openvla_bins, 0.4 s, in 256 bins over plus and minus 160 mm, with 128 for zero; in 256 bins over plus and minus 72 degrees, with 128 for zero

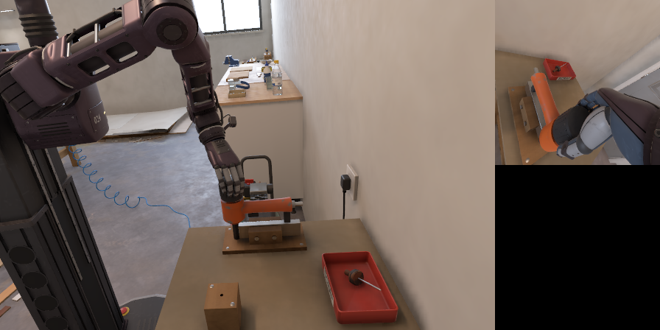R -38 50 745, 8 91 41, 51 32 -80, 61, tips 13 1 105, 18 74 106, 3 74 105, -11 71 102, -23 70 92. Base. Camera 524, -9 -91 -41

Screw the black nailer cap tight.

126 128 129 122 54 94 199 127 130 128 128 128 128 128 127 128 128 128 128 128 130 128 128 128 128
